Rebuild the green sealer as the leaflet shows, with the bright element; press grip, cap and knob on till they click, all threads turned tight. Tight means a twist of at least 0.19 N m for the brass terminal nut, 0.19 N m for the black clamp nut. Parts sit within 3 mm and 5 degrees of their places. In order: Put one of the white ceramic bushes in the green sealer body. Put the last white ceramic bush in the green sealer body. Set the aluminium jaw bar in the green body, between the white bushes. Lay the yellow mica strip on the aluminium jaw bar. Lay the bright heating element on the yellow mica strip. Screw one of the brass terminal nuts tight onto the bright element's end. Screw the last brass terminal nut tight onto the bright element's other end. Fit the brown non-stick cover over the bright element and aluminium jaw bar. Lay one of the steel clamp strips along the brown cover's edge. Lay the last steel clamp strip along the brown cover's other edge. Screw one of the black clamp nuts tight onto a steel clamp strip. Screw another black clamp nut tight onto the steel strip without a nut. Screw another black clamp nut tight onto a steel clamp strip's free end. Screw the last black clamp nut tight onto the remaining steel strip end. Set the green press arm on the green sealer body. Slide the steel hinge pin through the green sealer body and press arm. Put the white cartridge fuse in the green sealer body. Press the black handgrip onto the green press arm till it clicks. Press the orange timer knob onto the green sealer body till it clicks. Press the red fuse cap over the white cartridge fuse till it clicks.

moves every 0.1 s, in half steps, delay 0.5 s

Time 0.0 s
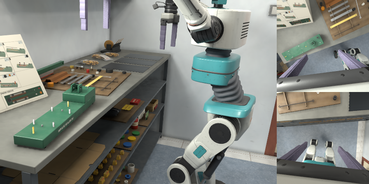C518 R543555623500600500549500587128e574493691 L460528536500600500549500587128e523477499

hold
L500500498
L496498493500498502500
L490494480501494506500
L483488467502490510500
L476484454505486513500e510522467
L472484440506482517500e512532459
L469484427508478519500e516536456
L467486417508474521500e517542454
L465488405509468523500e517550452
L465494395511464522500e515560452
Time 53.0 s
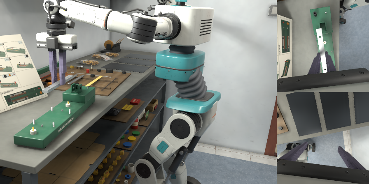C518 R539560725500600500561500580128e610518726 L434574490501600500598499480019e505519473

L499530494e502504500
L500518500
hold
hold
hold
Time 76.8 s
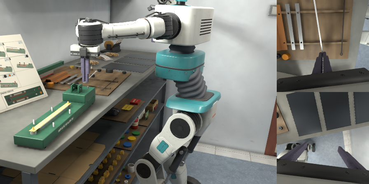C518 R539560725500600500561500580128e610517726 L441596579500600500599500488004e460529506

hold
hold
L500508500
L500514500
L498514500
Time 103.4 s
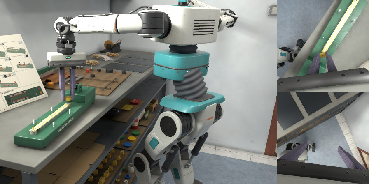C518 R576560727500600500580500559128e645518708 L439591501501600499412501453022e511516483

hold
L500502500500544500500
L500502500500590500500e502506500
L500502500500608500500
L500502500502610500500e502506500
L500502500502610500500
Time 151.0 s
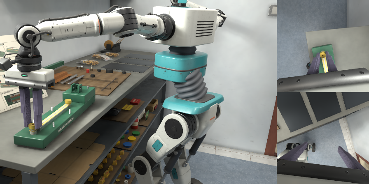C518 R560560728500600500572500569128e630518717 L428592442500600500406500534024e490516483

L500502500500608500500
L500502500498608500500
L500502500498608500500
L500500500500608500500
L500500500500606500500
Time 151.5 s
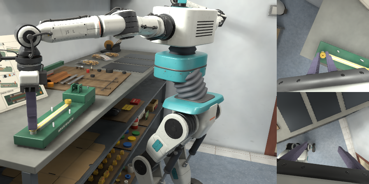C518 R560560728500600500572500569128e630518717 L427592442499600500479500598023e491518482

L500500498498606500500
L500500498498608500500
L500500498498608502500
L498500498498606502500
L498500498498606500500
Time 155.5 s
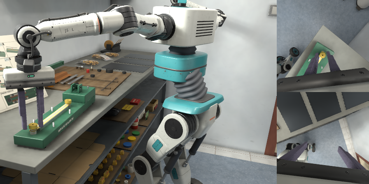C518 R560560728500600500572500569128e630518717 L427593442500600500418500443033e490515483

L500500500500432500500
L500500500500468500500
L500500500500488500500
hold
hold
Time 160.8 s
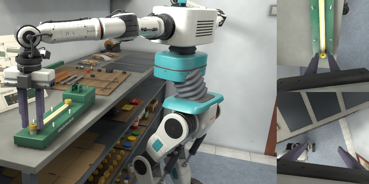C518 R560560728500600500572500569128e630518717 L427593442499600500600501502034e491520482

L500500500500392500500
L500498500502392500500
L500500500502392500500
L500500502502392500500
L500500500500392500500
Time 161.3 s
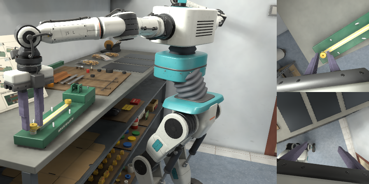C518 R560560728500600500572500569128e630518717 L427593442499600500549500587034e491519482

L500500500500390500500
L500500500502390500500
L500500500502392500500
L500500500500392500500
L500500500500392500500
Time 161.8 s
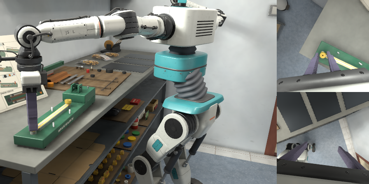C518 R560560728500600500572500569128e630518717 L427593442499600500451499587034e491518482

L500500500502392500500e495488505
L500500500502390500500
L500500500500390500500
L498500500500392500500
L500500500500392500500
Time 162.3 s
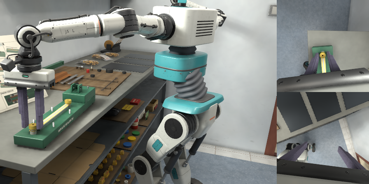C518 R560560728500600500572500569128e630518717 L427593442499600500400499503034e490517483

L500500500500392500500
L500500500500392500500
L500500500500398502466
L500500500500430500500
L500498500500468500500
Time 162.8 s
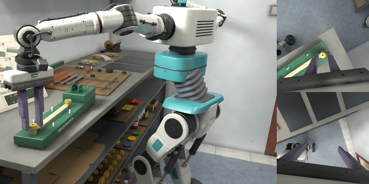C518 R560560728500600500572500569128e630518717 L427593442500600500446500416034e489514483

L500500500500490500500
hold
hold
hold
hold
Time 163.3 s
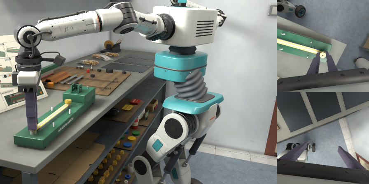C518 R560560728500600500572500569128e630518717 L427593442500600500526500403024e489513484

L500500500500546500500
L500500500500592500500
L500500500500608500500
L500500500500610500500
L500500500500610500500
L500500500500610500500
L500500500498610502500
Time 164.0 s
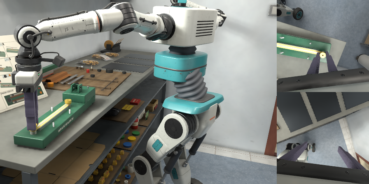C518 R560560728500600500572500569128e630518717 L427593442500600500504500400024e489513484

L500500500498610502500
L500498498500610500500
L498498498500610500500
L498498498498608500500
L498498498498608500500
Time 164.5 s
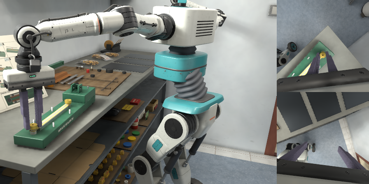C518 R560560728500600500572500569128e630518717 L427593442500600500416500445024e490515483

L498498498498610502500
L498498498498610502500
L498498498498610500500
L498498498500610500500
L498498500500610502500
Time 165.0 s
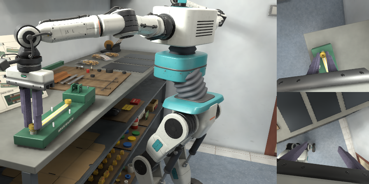C518 R560560728500600500572500569128e630518717 L428593442500600500410500544024e490517483

L498498500498610502500
L498498500498610502500
L498498500498610500500
L498498500500610500500
L498498500500610502500
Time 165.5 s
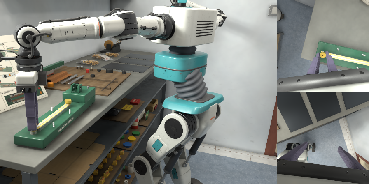C518 R560560728500600500572500569128e630518717 L428593442500600501482500598024e490518483

L498498500500610502500
L498498500498610502500
L498498500498610502500
L498498500500610502500
L498498500500610500500
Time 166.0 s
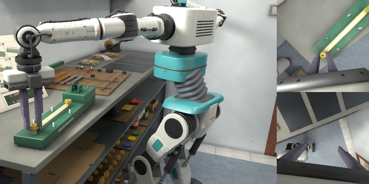C518 R560560728500600500572500569128e630518717 L428593442500600500582500557024e491520482

L498498500500602502510
L498498500500564502500
hold
hold
L500498500498500500500
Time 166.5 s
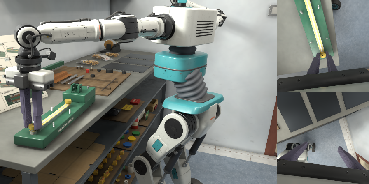C518 R560560728500600500572500569128e630518717 L428593442500600500591500458024e491521482

hold
hold
hold
hold
L500500500502454500500
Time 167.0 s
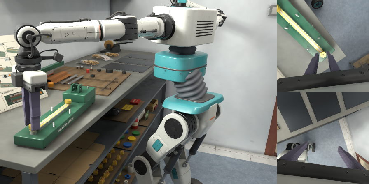C518 R560560728500600500572500569128e630518717 L427593442499600501568501427034e491521482

L500500500502408500500
L500500500500392500500
L500500500500392500500
L500500500500392500500e498492500
L500500500502392500500
L500500500502390500500
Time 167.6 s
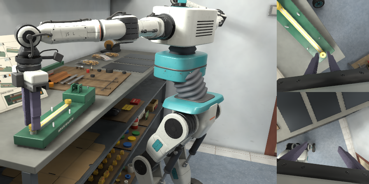C518 R560560728500600500572500569128e630518717 L427592442499600500577501437034e491521482

L500500500500390500500
L500500500500392498500
L502500500502392500500
L500500502502392500500
L500500500500392500500
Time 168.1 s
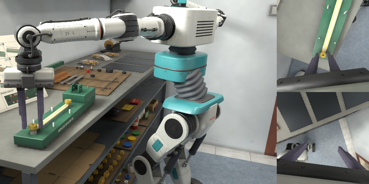C518 R560560728500600500572500569128e630518717 L427593442499600500594501533034e491520482

L500500500500390500500
L502500500500390500500
L500500500502392500500
L498500500502392500500e495490505
L500500500502392500500
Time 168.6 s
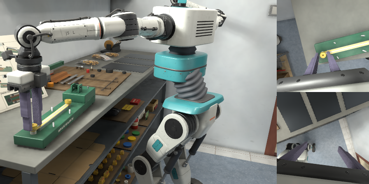C518 R560560728500600500572500569128e630518717 L427593442499600501520500598034e491519482

L500500500500392500500
L500500502500390500500
L500500500502390500500
L500500500502392500500
L500500500500392500500
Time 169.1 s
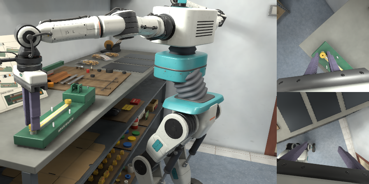C518 R560560728500600500572500569128e630518717 L427593442499600500426499568034e490517483

L500500500500392500500
L500500500500392500500
L500500500500392500500
L498500500500392500500
L500500500500390500500
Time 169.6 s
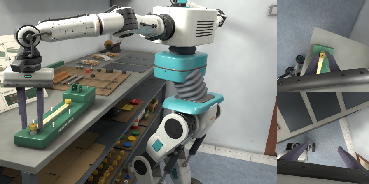C518 R560560728500600500572500569128e630518717 L427593442500600501404500472034e490516483

L500500500500398500466
L500500500500432502500
L500500500500468502500
L500500500500488500500
hold
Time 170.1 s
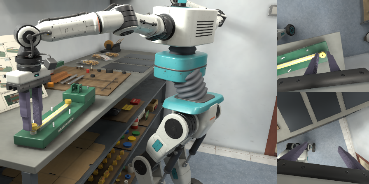C518 R560560728500600500572500569128e630518717 L427593442500600500474500403034e489514483

hold
hold
hold
L500500500500546500500
L500500500500594500500
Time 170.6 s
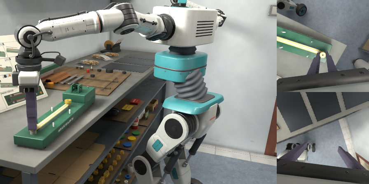C518 R560560728500600500572500569128e630518717 L427593442499600500528500404023e489513484

L500500500500610500500
L500500500500610500500
L500500500498610500500
L500500500498610500500
L500500498500610500500
L500498498500610500500
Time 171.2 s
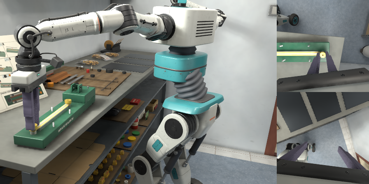C518 R560560728500600500572500569128e630518717 L427593442499600500484500401022e489514483

L500498498498608500500
L500498498498608500500
L500498498500610502500
L498498498500610502500e498500500
L498498498498610502500
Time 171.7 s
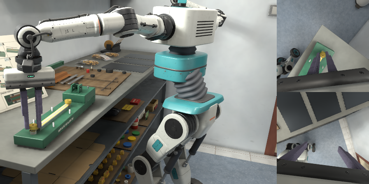C518 R560560728500600500572500569128e630518717 L427593442500600500407500464022e490516483

L498498498498610502500
L498498498498610502500
L498498498498610502500
L498498498498610502500
L498498498498610502500
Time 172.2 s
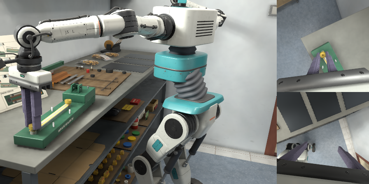C518 R560560728500600500572500569128e630518717 L428593442500600501421499562022e490517483

L498498500498610502500
L496498501498610500500
L498498500498610500500
L498498500500610502500
L498498500500610502500
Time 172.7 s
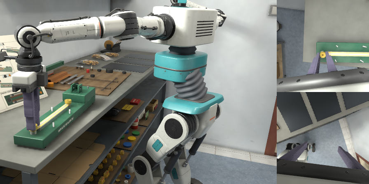C518 R560560728500600500572500569128e630518717 L428593442500600500514500599022e491518482

L498498500500610502500
L498498500500610502500
L498498502498610502500
L498498502498610502500
L498498502500604500511
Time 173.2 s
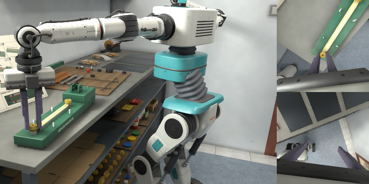C518 R560560728500600500572500569128e630518717 L428593442500600500592500538022e491520482

L500498500500564500500
L500498500500522500500
hold
L500500500500500500500
hold
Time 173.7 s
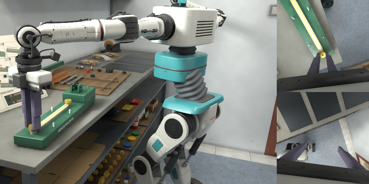C518 R560560728500600500572500569128e630518717 L427593442500600500580500440022e491521482

hold
L502500500500454500500
L502500500500410500500
L500500500500394500500
L500500500502392500500
L500500500502392500500
L500500500500394500500
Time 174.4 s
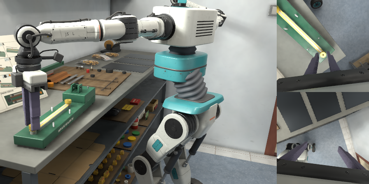C518 R560560728500600500572500569128e630518717 L427593442500600500567500426033e491521482

L500500500500394500500
L500500500500394500500e498492500
L500500500500392500500
L500500500500392500500
L500500500502394500500
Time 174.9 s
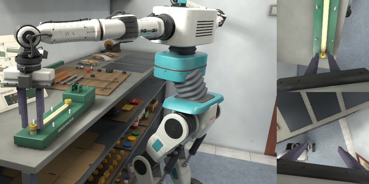C518 R560560728500600500572500569128e630518717 L427593442500600501599500511033e491520482

L500500500502394500500
L500500500502394500500
L500500500500394500500
L500500502500392500500
L500500502502392500500
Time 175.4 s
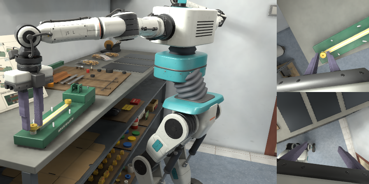C518 R560560728500600500572500569128e630519717 L427593442499600500543501590033e491519482

L500500500502394500500
L500500500500394500500e496488501
L500500500500392500500
L502500500500392500500
L500500500500394500500
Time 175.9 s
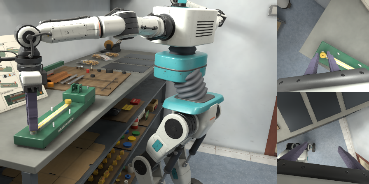C518 R560560728500600500572500569128e630519717 L427593442499600500447500585033e491518482

L498500500502394500500
L498500500502394502500
L500500500500394500500
L500498500500392500500
L500500500500398500467
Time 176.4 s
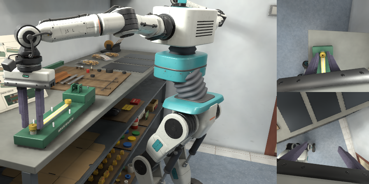C518 R560560728500600500572500569128e630518717 L427593442500600500400500499033e490516483

L500500500500432500500
L500500500500468500500
hold
hold
hold
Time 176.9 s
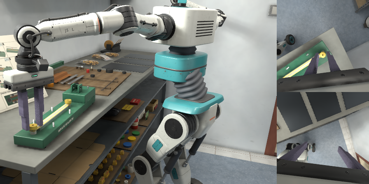C518 R560560728500600500572500569128e630518717 L427593442500600500447500415033e489515483

hold
hold
L502500500500542500500
L502500500500586500500
L502500500500600500500
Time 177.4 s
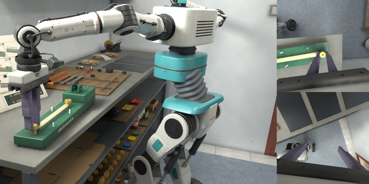C518 R560560728500600500572500569128e630518717 L427593442499600500478500403023e489514483

L500500498500600500500
L500500498498602500500
L500500498498602500500
L500500498498602500500
L500500498500602500500
L500500498500602500500
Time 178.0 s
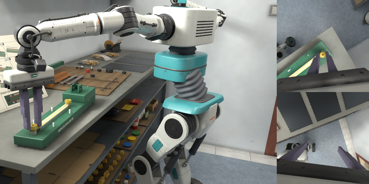C518 R560560728500600500572500569128e630518717 L427593442499600500433500426023e490515483

L497500496498600502500
L497500496498600502500
L498500498498602502500
L498500500500602500500
L498500500500602500500
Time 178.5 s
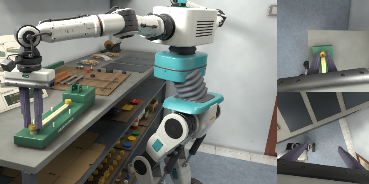C518 R560560728500600500572500569128e630518717 L428593442500600501402500522023e490517483

L498500500498602500500
L498500500498602502500
L498500500500602502500
L498500500500602500500
L498500500498602500500
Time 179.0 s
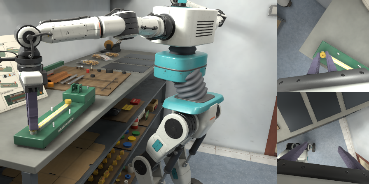C518 R560560728500600500572500569128e630518717 L428593442500600501462499592023e491518482

L498500500498602500500
L498500500500602502500
L498500500500598502500
L500500500500492500500
hold
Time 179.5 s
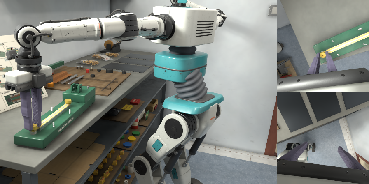C518 R560560728500600500572500569128e630518717 L428593442500600500554500584022e491519482

hold
hold
hold
L500500500500536500500
L500500500500576500500
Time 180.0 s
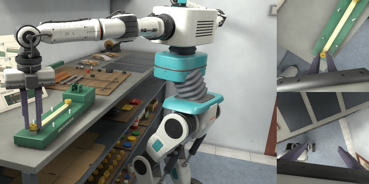C518 R560560728500600500572500569128e630518717 L428593442500600500586500552023e491520482

L500500500500596500500
L500500500500592500500
L500500500500558500500
hold
hold
hold
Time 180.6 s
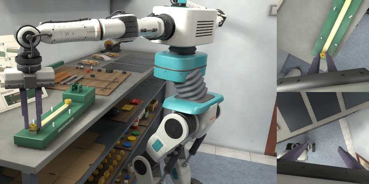C518 R560560728500600500572500569128e630518717 L428593442500600501596500529023e491520482

L500500500500502500510
hold
hold
hold
hold
hold
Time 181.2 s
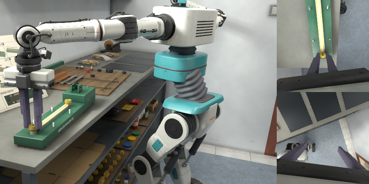C518 R560560728500600500572500569128e630518717 L428593442500600501599500486024e490521482

hold
hold
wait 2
L500488502500498500500
L501470504
L502456520500498500500
